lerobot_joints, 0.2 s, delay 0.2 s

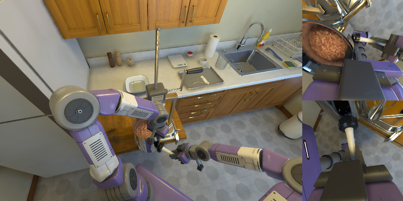R joints 15 51 36 131 -55 17 -19, 297 57 179, -14 52 -84, 99 -2 -17, 18. L joints 40 8 50 138 -34 45 35, 299 165 295, 0 -4 -100, -3 -100 4, 8. Torso joints 398. Camera 35 40 966, 53 33 -78, 53 -85 0
{"right_j1.pos": 14.9, "right_j2.pos": 50.6, "right_j3.pos": 35.7, "right_j4.pos": 131.4, "right_j5.pos": -55.3, "right_j6.pos": 16.8, "right_j7.pos": -19.0, "right_grip.pos": 19, "left_j1.pos": 39.7, "left_j2.pos": 7.6, "left_j3.pos": 50.0, "left_j4.pos": 138.3, "left_j5.pos": -33.9, "left_j6.pos": 45.2, "left_j7.pos": 34.6, "left_grip.pos": 9, "t1.pos": 398.0}

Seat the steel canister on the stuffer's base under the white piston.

{"right_j1.pos": -8.1, "right_j2.pos": 46.6, "right_j3.pos": 4.1, "right_j4.pos": 138.1, "right_j5.pos": -51.5, "right_j6.pos": -14.2, "right_j7.pos": -8.3, "right_grip.pos": 0, "left_j1.pos": 32.5, "left_j2.pos": 23.4, "left_j3.pos": 49.8, "left_j4.pos": 133.9, "left_j5.pos": -50.9, "left_j6.pos": 49.3, "left_j7.pos": 39.1, "left_grip.pos": 0, "t1.pos": 398.8}
